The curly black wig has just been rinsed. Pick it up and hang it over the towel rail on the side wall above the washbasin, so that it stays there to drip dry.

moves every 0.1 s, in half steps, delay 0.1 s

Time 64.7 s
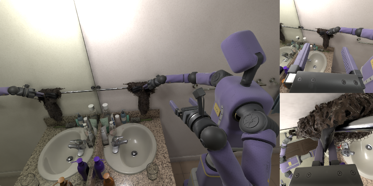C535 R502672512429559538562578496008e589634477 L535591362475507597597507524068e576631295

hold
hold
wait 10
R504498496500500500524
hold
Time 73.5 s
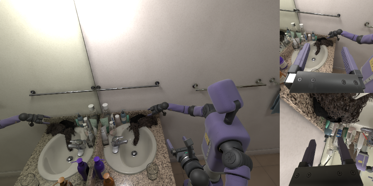C535 R508733502429564531491534407046e596703470 L535646362475507597597507524068e577684292

R493504518477524511500
R493504516476522509495
R493504516476522509500
R495504518476522509500
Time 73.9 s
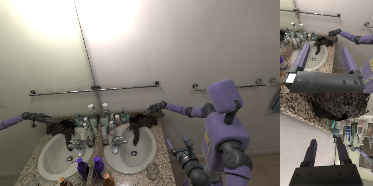C535 R506734507430564531472515405041e591704468 L535646362475507597597507524068e577684292

R495504516480520509500
R496502510486516507500
R500500504492508504500
hold
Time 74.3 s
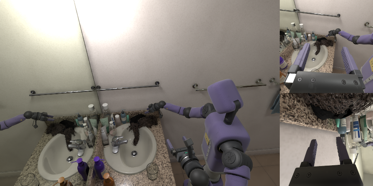C535 R504735510430564532459501409041e586704466 L535646362475507597597507524068e577684292

hold
hold
R502496500 L502502498
Re494504500 L502506498e496506502
L504510498e498510500
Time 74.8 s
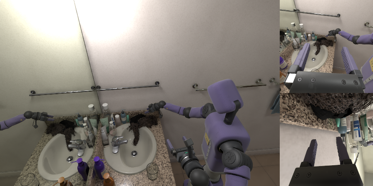C535 R504735510430564531459500409041e586703466 L535646362475507597597507524068e577684292

Re498512502 L504512498e498514500
R504496498e498514504 L504516498e496518500
Re498518504 L504522498e496522500
Re496520504 L502524498e496524500
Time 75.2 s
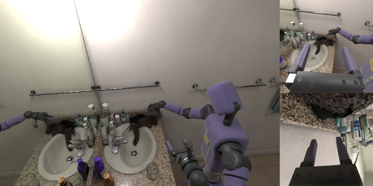C535 R504735510430564531459500409041e586706467 L535649362475507597597507524068e577687292

Re496520506 L502526498e496528500
R502496498e496522508 L504530498e496532500
Re496526508 L504534498e496534500
Re494528508 L504536498e496536500
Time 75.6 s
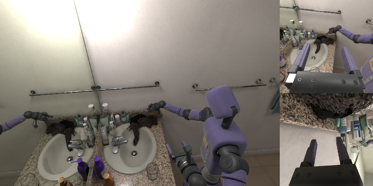C535 R504735510430564531459500409041e587711469 L535656362475507597597507524068e577693292

Re492528508 L504538498e496540500
Re492528508 L502540498e496542500
Re492528508 L502542498e496542500
Re490526510 L504542498e498542500
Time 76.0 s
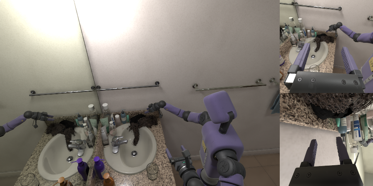C535 R504735510430564532459500409041e586718471 L535664362475507597597507524068e576702292

Re490526510 L504544496e498544500
Re490526508 L504544498e496544500
Re488524509 L504544498e496544500
Re488524509 L504544498e498544500
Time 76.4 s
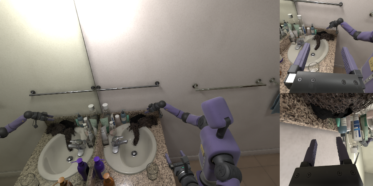C535 R504735510430564532459500409041e585724473 L535674362475507597597507524068e576711291

Re488524509 L504544498e496544500
Re486524509 L502542498e494542500
Re486524507 L502540498e494540500
Re486522507 L504538498e494540500
